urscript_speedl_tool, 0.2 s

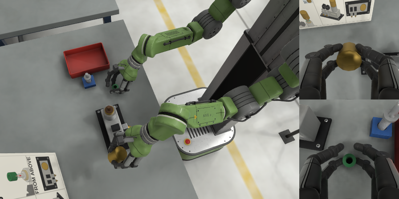R -76 938 483, -55 77 -34, -53 0 85, 19, tips 18 -17 146, 18 17 147, -18 19 147, -18 -19 147. L -34 779 158, -57 79 -22, -29 6 95, 24, tips 19 19 145, 18 -20 146, -18 -21 145, -18 21 145. Base. Camera 966, 8 91 42, 100 -9 0

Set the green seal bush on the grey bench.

speedl(in_tool([-0.001, 0.001, 0.003, 0.00, 0.00, 0.00]), a=5) # right
rq_move(217) # right
set_thumb([0.000, 0.000, 0.000]) # right
set_index([0.000, 0.000, 0.000]) # right
set_middle([0.000, -0.012, -0.002]) # right
set_ring([0.000, 0.010, -0.004]) # right
speedl(in_tool([0.000, 0.000, 0.000, 0.00, 0.00, 0.00]), a=5) # left
rq_move(237) # left
set_thumb([0.000, 0.000, 0.000]) # left
set_index([0.000, 0.000, -0.005]) # left
set_middle([0.000, 0.000, -0.005]) # left
set_ring([0.000, 0.000, -0.005]) # left
set_base([0.000, 0.000, 0.00])
